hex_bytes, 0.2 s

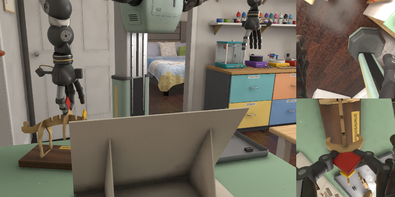R -263 246 834, 1 100 6, 10 -6 99, 22, tips 0 -20 144, 23 79 144, 0 19 146, -23 79 144. L 536 68 1406, 0 100 0, -69 0 -72, 126, tips 0 76 145, 23 -74 147, 0 -74 147, -23 -74 147. Base. Camera 439, 0 25 97, 100 -1 0

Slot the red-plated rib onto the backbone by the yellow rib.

8007EF869800800800F13800800800800800800800800800800800800800800800800800800000800800800800800800800800800800800800800800800
